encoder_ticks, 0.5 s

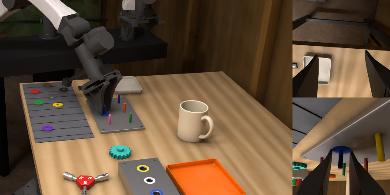R joints 26 56 59 27 90 1, 605 -40 841, 56 26 -78, -42 91 0, 28. L joints 18 7 100 73 90 18, 308 207 963, 0 1 -100, -1 100 1, 75. Camera 1799 -567 1493, -79 44 -42, 46 89 7
2339,2685,2715,2355,3076,2055,28,2250,2131,3182,2877,3077,2255,75

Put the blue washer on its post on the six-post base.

2340,2685,2715,2355,3073,2056,43,2250,2131,3182,2877,3077,2255,75
